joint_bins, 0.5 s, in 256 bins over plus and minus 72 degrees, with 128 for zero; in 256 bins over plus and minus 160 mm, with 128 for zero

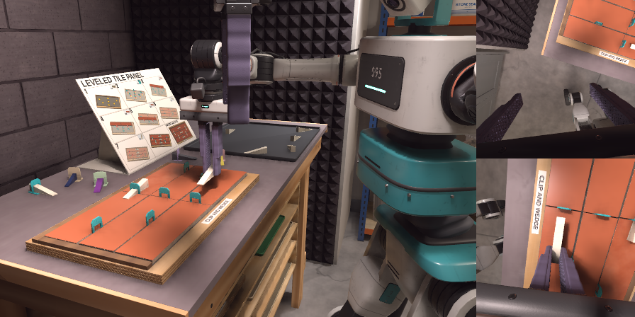R joints 89 20 -79 86 -92 101 -1, 490 -73 981, -1 0 -100, 91 -41 0, 14. L joints 140 41 -116 83 124 -103 37, 458 268 1192, 0 0 -100, 0 -100 0, 128. Torso joints 365. Base. Camera 490 768 1277, -7 -95 -31, -100 8 -1

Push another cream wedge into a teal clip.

123 126 125 126 124 123 128 0 128 128 128 128 128 128 128 255 128 128 128 128
